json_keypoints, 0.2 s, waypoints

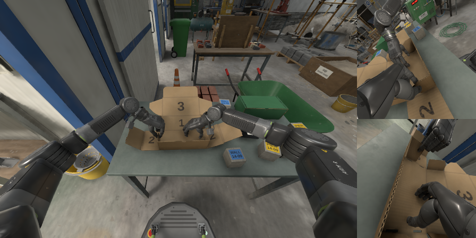R 500 -88 21, -1 -8 -100, 27 96 -8, 63, tips 15 8 124, 21 86 126, 4 87 126, -12 86 121, -28 88 109. L 459 106 74, -10 -1 -99, -7 100 0, 0, tips 16 -40 124, 17 -52 125, 6 -45 63, -10 -42 56, -22 -42 51. Base. Head 0 45. Camera 91 0 600, 68 0 -73, 0 -100 0
{"right": {"points": [501.0, -78.5, 140.3, 488.4, -127.8, 24.0, 510.6, -48.2, 17.4], "thumb": [15.0, 8.2, 124.5], "index": [20.8, 85.7, 125.7], "middle": [3.9, 86.6, 125.5], "ring": [-12.3, 85.8, 121.4], "little": [-27.9, 87.8, 109.0]}, "left": {"points": [471.4, 107.3, 193.8, 458.3, 116.2, 74.4, 459.7, 96.2, 74.5], "thumb": [15.6, -40.3, 123.6], "index": [17.0, -51.9, 125.0], "middle": [6.4, -44.7, 63.2], "ring": [-10.3, -41.8, 56.4], "little": [-22.0, -42.0, 51.0]}, "base": [0.0, 0.0, 0.000], "head": [0.000, 0.777]}

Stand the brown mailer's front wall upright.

{"right": {"points": [500.7, -78.6, 125.5, 485.0, -133.7, 11.6, 508.0, -51.5, 1.1], "thumb": [15.1, 7.6, 124.5], "index": [20.9, 92.2, 125.4], "middle": [3.7, 84.7, 127.0], "ring": [-12.3, 86.0, 121.4], "little": [-27.8, 88.0, 108.6]}, "left": {"points": [480.6, 107.1, 187.1, 463.8, 116.3, 68.2, 465.1, 96.3, 68.1], "thumb": [18.4, -65.5, 111.2], "index": [21.6, -26.2, 111.4], "middle": [6.3, -44.8, 63.1], "ring": [-10.2, -43.7, 55.4], "little": [-21.6, -42.1, 50.8]}}
